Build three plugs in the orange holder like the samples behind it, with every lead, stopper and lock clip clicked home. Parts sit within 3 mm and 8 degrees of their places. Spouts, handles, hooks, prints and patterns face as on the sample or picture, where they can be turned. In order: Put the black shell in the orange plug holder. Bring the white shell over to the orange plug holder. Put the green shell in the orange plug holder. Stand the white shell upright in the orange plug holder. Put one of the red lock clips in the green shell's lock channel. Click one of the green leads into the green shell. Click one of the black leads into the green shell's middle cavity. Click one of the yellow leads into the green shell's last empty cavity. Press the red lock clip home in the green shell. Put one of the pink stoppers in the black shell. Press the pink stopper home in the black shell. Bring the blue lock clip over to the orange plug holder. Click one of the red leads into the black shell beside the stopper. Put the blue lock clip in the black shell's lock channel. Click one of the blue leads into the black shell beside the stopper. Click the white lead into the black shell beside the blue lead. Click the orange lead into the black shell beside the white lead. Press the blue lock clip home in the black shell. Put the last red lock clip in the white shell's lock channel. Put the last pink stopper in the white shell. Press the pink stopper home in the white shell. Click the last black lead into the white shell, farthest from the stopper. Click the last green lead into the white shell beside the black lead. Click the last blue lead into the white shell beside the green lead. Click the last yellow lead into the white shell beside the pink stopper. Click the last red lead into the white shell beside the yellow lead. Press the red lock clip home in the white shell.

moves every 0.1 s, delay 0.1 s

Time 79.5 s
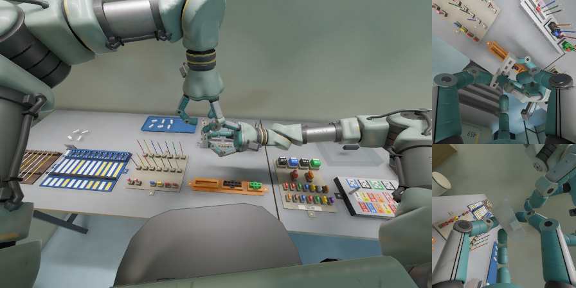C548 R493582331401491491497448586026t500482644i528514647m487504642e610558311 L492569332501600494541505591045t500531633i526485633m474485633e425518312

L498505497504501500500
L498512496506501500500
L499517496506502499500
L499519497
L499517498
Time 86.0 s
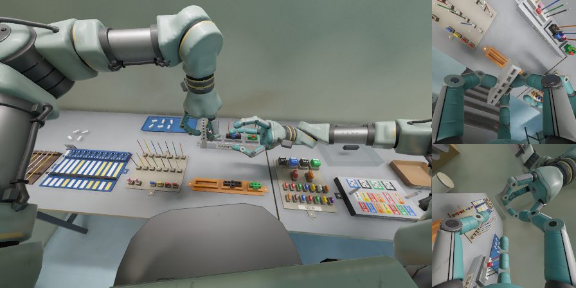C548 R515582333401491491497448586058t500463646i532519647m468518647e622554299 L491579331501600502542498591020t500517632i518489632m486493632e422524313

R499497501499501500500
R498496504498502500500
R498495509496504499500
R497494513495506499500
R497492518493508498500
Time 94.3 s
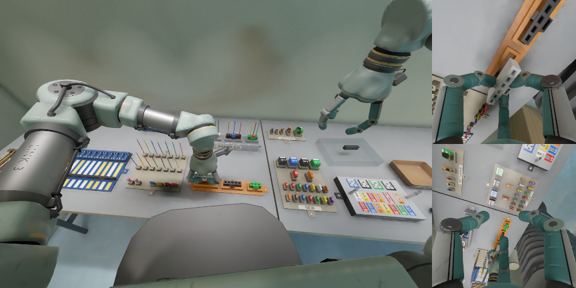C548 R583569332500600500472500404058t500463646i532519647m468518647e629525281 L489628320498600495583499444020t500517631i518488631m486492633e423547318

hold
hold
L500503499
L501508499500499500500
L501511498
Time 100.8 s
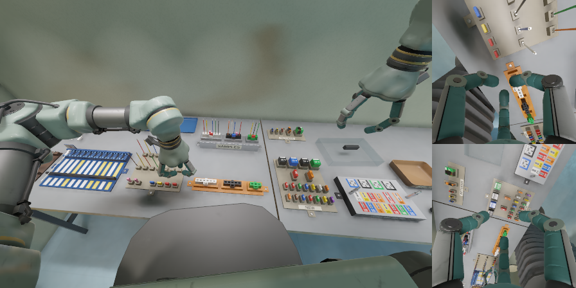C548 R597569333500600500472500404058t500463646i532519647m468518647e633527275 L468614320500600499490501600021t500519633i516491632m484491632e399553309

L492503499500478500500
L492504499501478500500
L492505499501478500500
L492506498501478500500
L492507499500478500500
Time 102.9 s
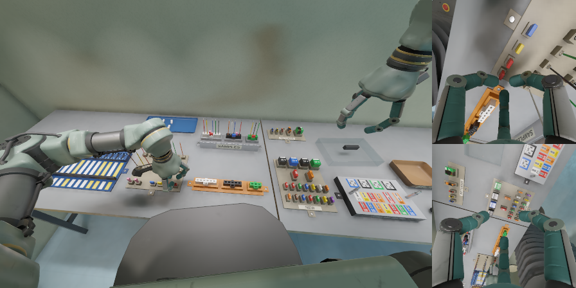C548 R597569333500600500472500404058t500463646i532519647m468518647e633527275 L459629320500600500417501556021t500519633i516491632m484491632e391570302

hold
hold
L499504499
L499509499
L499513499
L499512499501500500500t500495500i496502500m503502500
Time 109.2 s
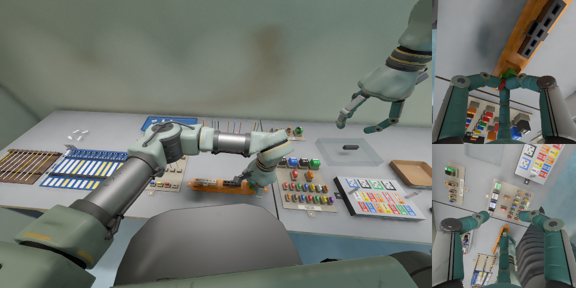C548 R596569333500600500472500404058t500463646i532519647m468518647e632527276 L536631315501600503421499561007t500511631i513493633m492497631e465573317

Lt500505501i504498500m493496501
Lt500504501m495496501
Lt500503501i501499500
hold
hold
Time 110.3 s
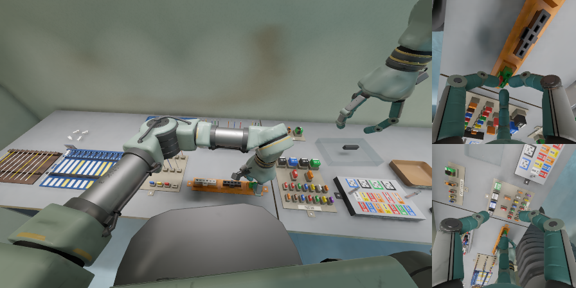C548 R596569333500600500472500404058t500463646i532519647m468518647e632527276 L533625316501600504420499560017t500516632i514492632m486492632e462569318

L441477512499497500500t500500501i499500500m500500501
L438478513499496500500t500498499i497501499m503502499
L438477513499497500500t500501501i501499502m499499502
L438477512499497501500i501500502m499500501
L438477512499497501500t500501501
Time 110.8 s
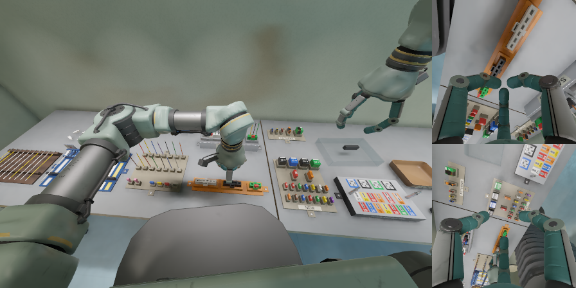C548 R596569333500600500472500404058t500463646i532519647m468518647e633527275 L508615322502600503417500556011t500514632i512493631m488493631e437562320

L438478512499496501500
L438479513500496500500
L438480513500496500500
L437483513499497501500
L436489513499497501500
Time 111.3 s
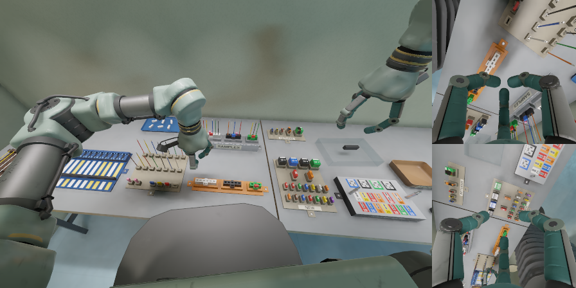C548 R596569333500600500472500404058t500463646i532519647m468518647e633527275 L479606328501600502414500552014t500515633i513493633m487493632e410554314

L436497513499497501500
L436506513499496500500
L440512513499496500500
L446517511
L458516509500498501500
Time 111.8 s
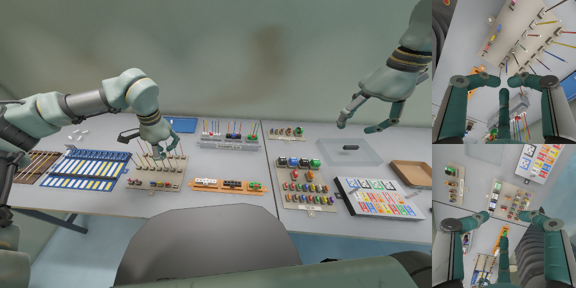C548 R597569333500600500472500404058t500463646i532519647m468518647e633527275 L451605335501600500412501547014t500515633i513493633m487493632e388552302

L470512505
L483506503
hold
L498500499500499500500
hold
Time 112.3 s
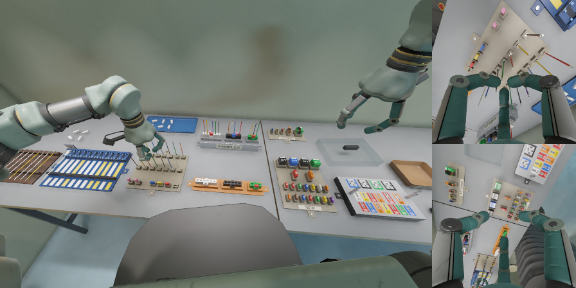C548 R597569333500600500472500404058t500463646i532519647m468518647e633527275 L438610338500600500411500545014t500515633i513493633m487493632e381554296

hold
hold
L500504497
L500511496
L500523497
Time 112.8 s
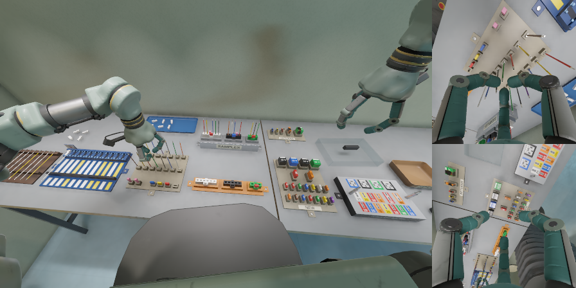C548 R597569333500600500472500404058t500463646i532519647m468518647e633527275 L438612337500600500410500545014t500515633i513493633m487493632e381555295

L499531499501500500500
L499534500
L499530501t500496500i496502500m504502500
L500522501t500495500i495502500
L500513500t500495500i495503500m504502500
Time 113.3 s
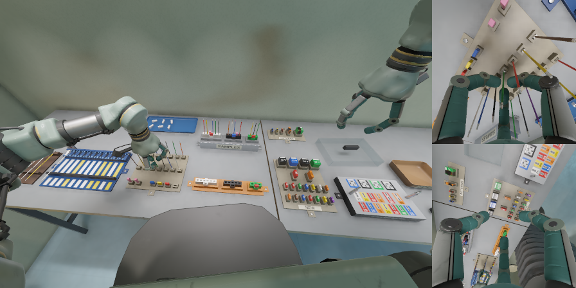C548 R597569333500600500472500404058t500463646i532519647m468518647e633527275 L438625337500600500410500545011t500513633i512493633m488494633e381563295

L500506499t500495500i495503499m505502500
Lt500495500i495503499m504502500
Lt500495500i495503500m504503500
Lt500497497i495503496m505503496
Lt500489490i484509485m515509485
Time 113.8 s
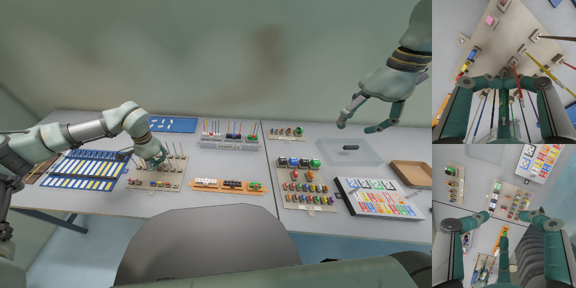C548 R597569333500600500472500404058t500463646i532519647m468518647e633527275 L438628337500600501410500545000t500507634i507496634m493496634e382565295

L499498499t500482483i477513472m523513473
L499492499t500481482i475513470m526514470
L499482499t500481483m525514471
L500466499
L500451499
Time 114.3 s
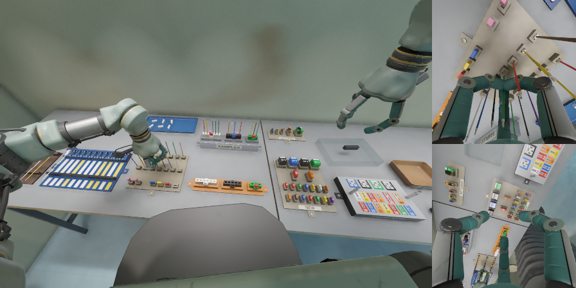C548 R597569333500600500472500404058t500463646i532519647m468518647e633527275 L438624337500600501410500545000t500506631i506497632m493496632e381564295

L502442499
L506440498
L518449496
L530461493
L544479491
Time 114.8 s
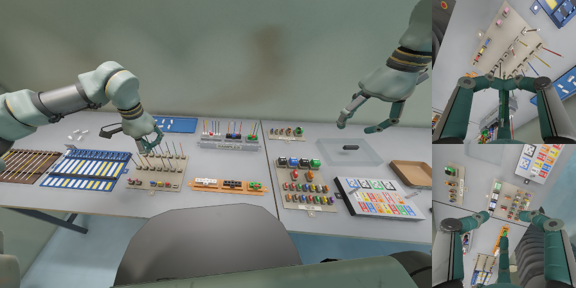C548 R597569333500600500472500404058t500463646i532519647m468518647e633527275 L442600337500600501410500544000t500506631i506497632m493496632e383549297

L554492490
L560502489
L562505489
L561507488500500500500
L560508488
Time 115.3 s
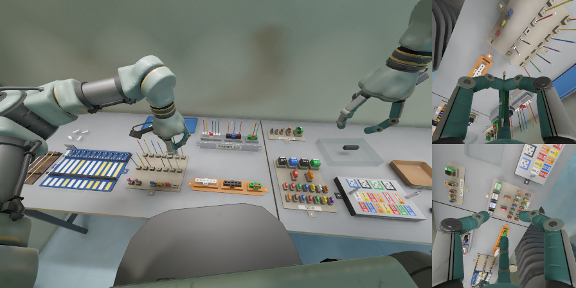C548 R597569333500600500472500404058t500463646i532519647m468518647e633527275 L468598333500600500411500545000t500506631i506497632m493496632e399548309

L560510488
L560510489
L560510489
L560510489e559513512
L560511488e558515508
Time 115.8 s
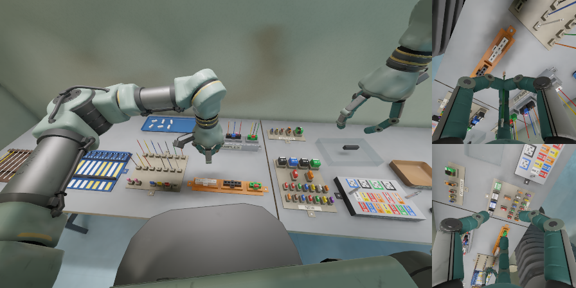C548 R597569333500600500472500404058t500463646i532519647m468518647e633527275 L496603328499600500410499544000t500506631i506497632m493496632e424552319

L559511488
L559510488
L559512488
L558513485
L554514482
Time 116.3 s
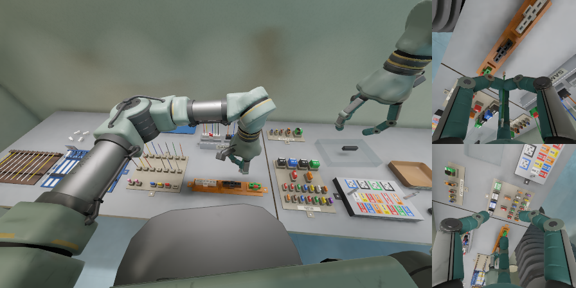C548 R596570333500600500472500404058t500463646i532519647m468518647e633528275 L523610323499600500410499544000t500506631i506497632m493496632e451558321

L543518482
L531520485
L517519490t500482484i474513470
L507515495
L501509498
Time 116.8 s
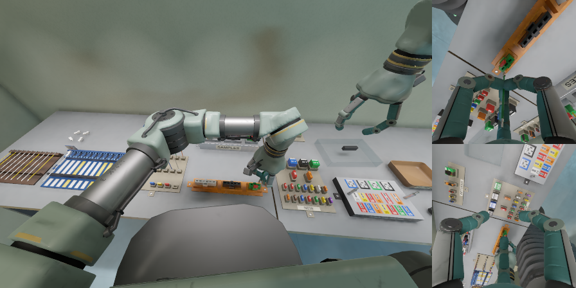C548 R596570333500600500472500404058t500463646i532519647m468518647e632527276 L540619317500600500410499545000t500506631i506497632m493496632e469564317

hold
hold
hold
L498501498500502497500
L497503498499503495500
L497505498
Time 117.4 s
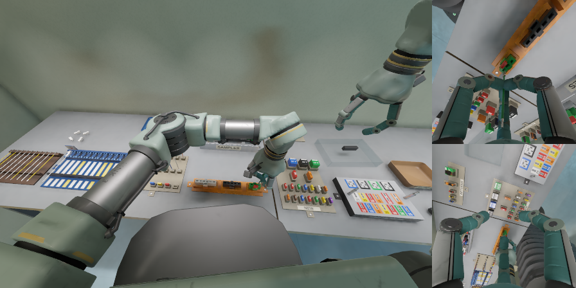C548 R596570333500600500472500404058t500463646i532519647m468518647e632527275 L540621317501600500411500545000t500506631i506497632m493496632e469566317

L498506499
L499508499
L499511499
L499513499
L499515499
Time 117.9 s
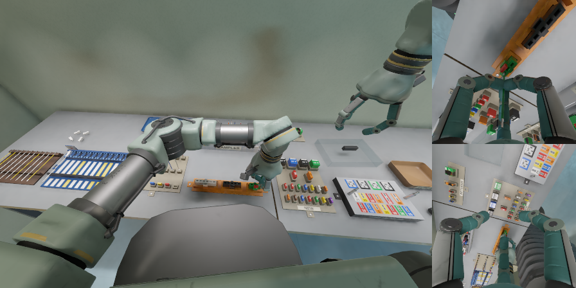C548 R596570333500600500472500404058t500463646i532519647m468518647e633527275 L540625317504600499412504547000t500506631i506497632m493496632e467570317

L499515499
L499514499
L498516499
L498517499t500482483i475514471m525515472
L498518499
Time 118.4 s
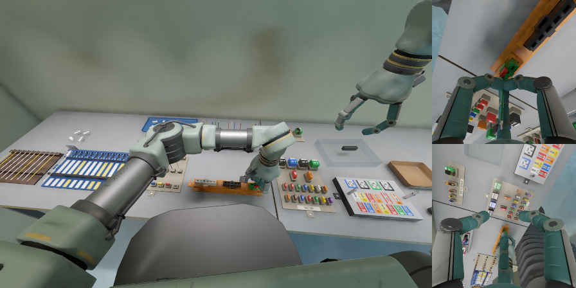C548 R596570333500600500472500404058t500463646i532519647m468518647e633527276 L540629317505600500412504547000t500506631i506497631m493496631e467573317

L498517499
Lt500482486i475514474m525515475
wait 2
L498508499
L498501499t500486490i480511482m520512482
L498500499t500495497i492504495m508505495
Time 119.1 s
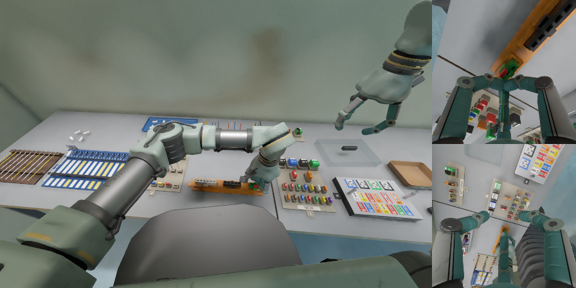C548 R597570334500600500472500404058t500463646i532519647m468518647e633528277 L540629318505600500412504547000t500507630i506497630m493496630e467573317

Lt500501500i500500499m500500499
Lt500502499i501499499m499499499
Lt500504500i503498500m497498500
Lt500505500i504498500m496498500
Lt500507502i506496502m495497502
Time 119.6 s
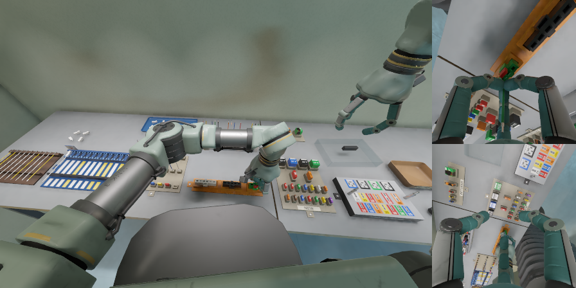C548 R596570333500600500472500404058t500463646i532519647m468518647e633527276 L539629317504600500412504547002t500509629i508496630m492495630e467573316

Lt500505502
Lm497498502
Lt500502501
L499497499t500501501
L499491499
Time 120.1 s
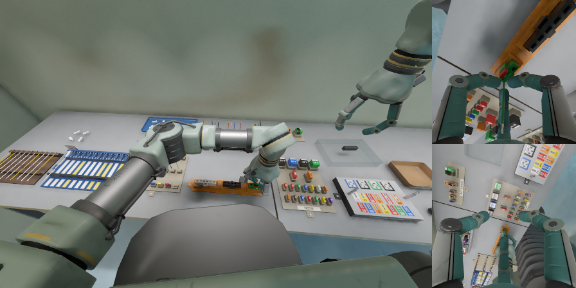C548 R596570333500600500472500404058t500463646i532519647m468518647e633527275 L539629317504600499412504547015t500516632i513492632m487492632e467573316

L499483499
L499468499m499500500
L499456499m500501500
L497453499t500497499i497501499m503502499
L493459499t500499500i500500501m501500500
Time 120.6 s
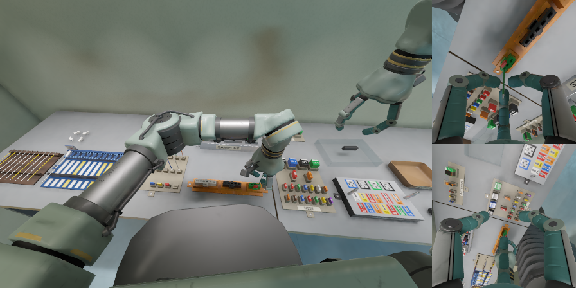C548 R596570333500600500472500404058t500463646i532519647m468518647e633527275 L539617317504600500412504547015t500516633i513492632m486492632e467566318

L481469502
L468476506
L454485509
L445490511500499501500
L440495511e446500504
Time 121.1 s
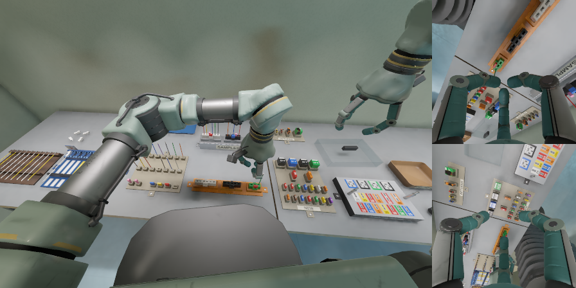C548 R596570333500600500472500404058t500463646i532519647m468518647e632527275 L527605319504600500412504547014t500515632i513492633m487493632e457557320

L439498512e444502500
L439499512500500501500e443503497
L439498512e444499494
L439501511500500502500e444499491
L439499511
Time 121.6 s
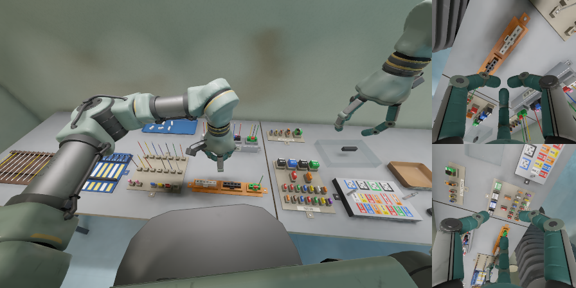C548 R596571333500600500472500404058t500463646i532519647m468518647e633528275 L499606325503600500411503546014t500515632i513492633m487492632e431557320

L439498512500499501500
L439499512500499501500
L439499512
L439499512
L439502511500500501500
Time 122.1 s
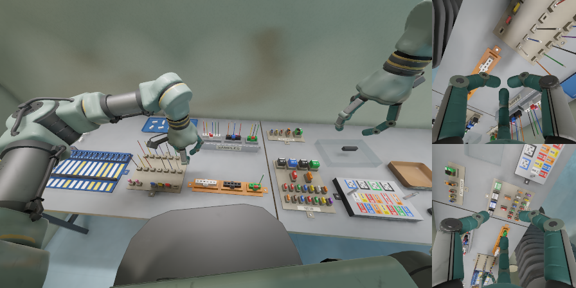C548 R597571333500600500472500404058t500463646i532519647m468518647e633528275 L472605331502600500411502545014t500515632i513492633m487492632e406555313

L441505511500499502500
L448510510
L458514508
L471515505
L483512503
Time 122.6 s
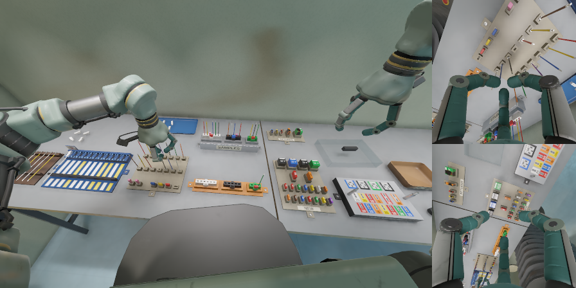C548 R597571333500600500472500404058t500463646i532519647m468518647e634528275 L448610336500600500411500545014t500515632i513492633m487492632e388555302

L492507500
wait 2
L500499499
hold
L500500500
L500504501
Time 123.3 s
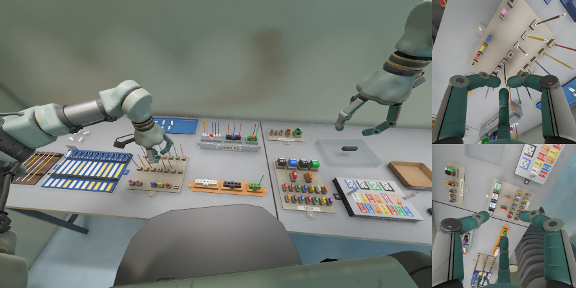C548 R597571333500600500472500404058t500463646i532519647m468518647e633528275 L445613337500600500411500545014t500515632i513492633m487492632e386557299

L501511502
L501521501
L500530499
L499533497
L499530497t500496500i496502500m503502500
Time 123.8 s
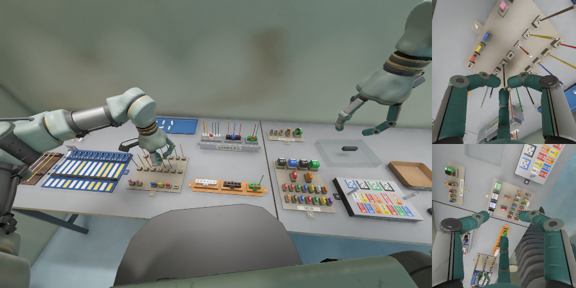C548 R597571333500600500472500404058t500463646i532519647m468518647e633528275 L446620337500600500411500545014t500515632i513492633m487492632e386561300

L499522498m504502500
L499514498t500495500i495503500m504502500
L499506498t500496500i495503499m504502500
Lt500496500i495503499m504503500
Lt500496500i495503500m504503500
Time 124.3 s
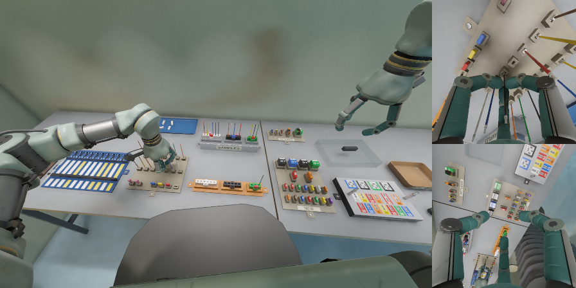C548 R597571333500600500472500404058t500463646i532519647m468518647e634528275 L446630337500600500411500545004t500510632i508495633m491495632e387567299

L499499499t500499500i499500500m500501500
Lt500492494i490506491m510506491
L499498499t500485486i481511478m520511479
L499492499t500480480i475515468m526515469
L499482499t500481482i476515471m524514472
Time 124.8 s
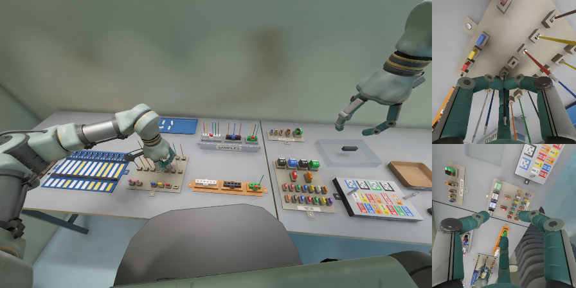C548 R597571333500600500472500404058t500463646i532519647m468518647e633528275 L446630337500600500411500545000t500507632i505496632m494497631e386567299

L500465499i476515472m524514473
L500451499
L502441499
L506439498
L517449495
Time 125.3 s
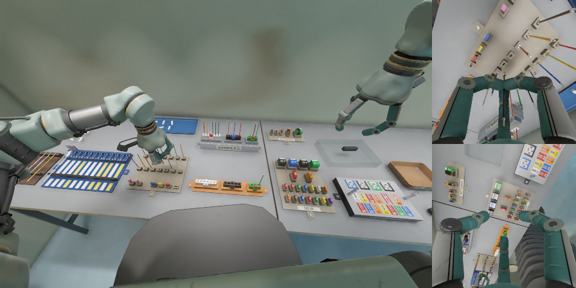C548 R597571333500600500472500404058t500463646i532519647m468518647e634528275 L446614337500600500410500545000t500507632i505496632m494496631e386558300

L529463493
L544481491
L554494490
L560503488
L561507488
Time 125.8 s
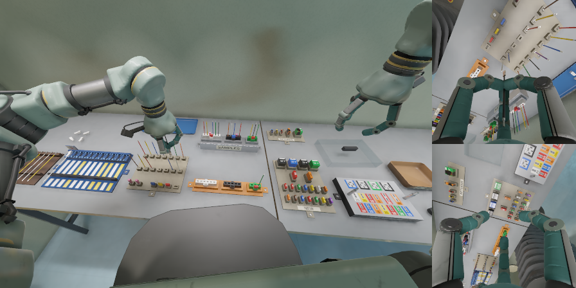C548 R597571333500600500472500404058t500463646i532519647m468518647e634528275 L461599334500600500411500545000t500507632i505496632m494496631e397549307

L561509488500501500500
L561511488
L561512487
L560512487
L560512488
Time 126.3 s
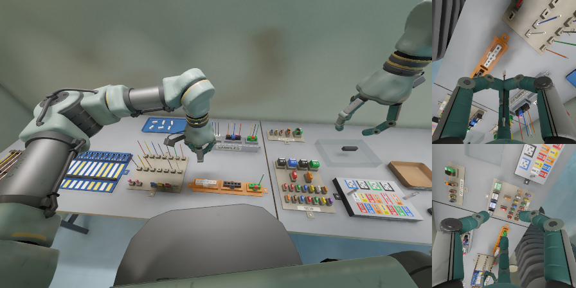C548 R597571333500600500472500404058t500463646i532519647m468518647e633528275 L489604329499600500411499546000t500507632i505496632m494496631e421553318

L560512488
L560512488
L560512487501501499500
L558513484
L554516481e554516493
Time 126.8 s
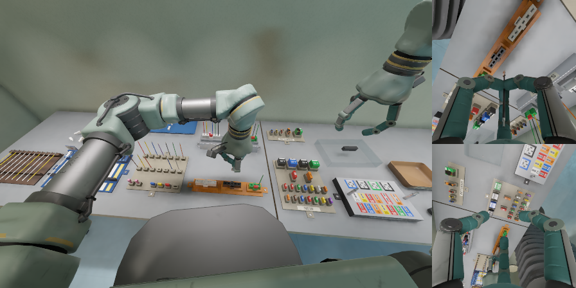C548 R596571333500600500472500404058t500463646i532519647m468518647e633528275 L517610324499600500411499546000t500507632i505496632m494496631e448557321

L544519482m525513473e545520491
L533521484e535521491
L518519490e519516494
L507516494
L500509498
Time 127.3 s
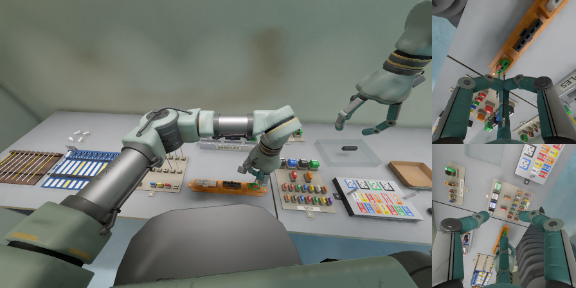C548 R596571333500600500472500404058t500463646i532519647m468518647e632527276 L536618318499600500411499546000t500507632i505496632m494496631e466564318

hold
L499500499
hold
hold
L498500498500499499500
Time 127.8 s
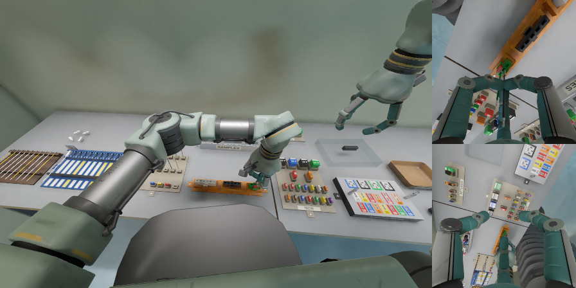C548 R596570333500600500472500404058t500463646i532519647m468518647e633527275 L537621317500600500411500546000t500507632i505496632m494496631e466566318

L498502498500498497500
L498504498
L499505499
L499508499
L499510499
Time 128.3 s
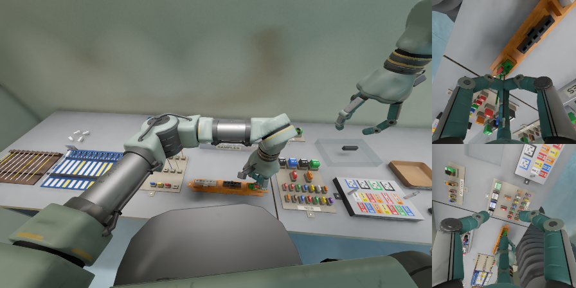C548 R596570333500600500472500404058t500463646i532519647m468518647e633527275 L537623317502600500411502545000t500507632i505496632m494496631e465568318

L499513499
L499514499i477516472m525512473
L499515499
L499514499
L499516499
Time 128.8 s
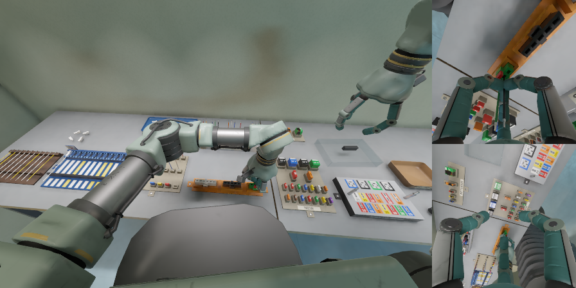C548 R596570333500600500472500404058t500463646i532519647m468518647e633527276 L537628317503600500411502545000t500507631i506496631m494496631e465572317

L499517499i476515472m524514473
hold
hold
hold
Lt500481485i476514475m524514476
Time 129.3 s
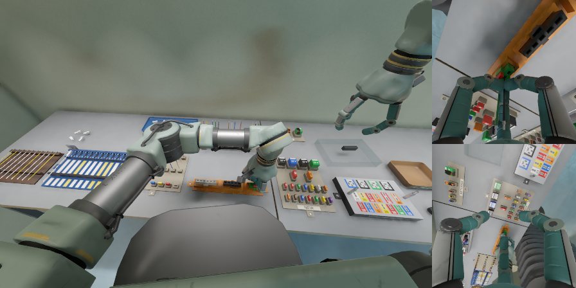C548 R597570334500600500472500404058t500463646i532519647m468518647e633527277 L537629318503600501411503545000t500508630i506496630m493497629e465573318

hold
L498514499
L498508499
L498502499t500485489i480512482m519511483
L498501499t500495497i492505495m508504495
L498501499t500501500i500500499m500500499
Lt500502500i502499500m499499500
Lt500504500i503498500m497498500
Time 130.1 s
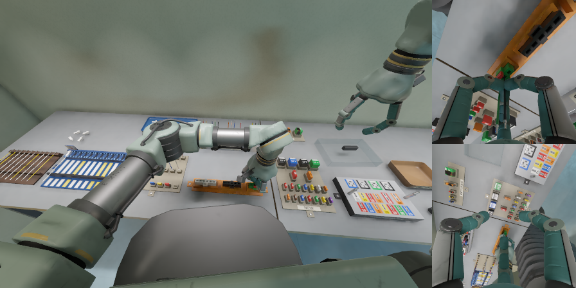C548 R596570333500600500472500404058t500463646i532519647m468518647e633527276 L537628317503600500411502545000t500508631i506497630m494497630e465572317

Lt500505499i503498500m496498500
Lt500506501i506496501m494496502
Li506497502m494496503
Lt500503502m496497502
hold
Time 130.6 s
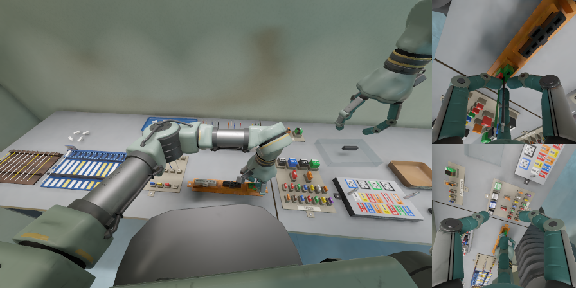C548 R596570333500600500472500404058t500463646i532519647m468518647e633527275 L536629317502600500411502545012t500515631i512493631m488493631e465572317

L499497499m499499501
L499491499
L500481499
L500465499
L499451498m501500499
